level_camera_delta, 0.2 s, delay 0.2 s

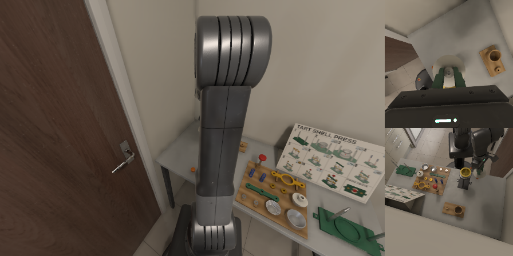R 75 478 587, -15 96 21, 81 0 59, 23. Base. Camera 760, 0 63 77, 100 0 0

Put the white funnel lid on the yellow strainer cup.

R553504431499500500477 B500500500
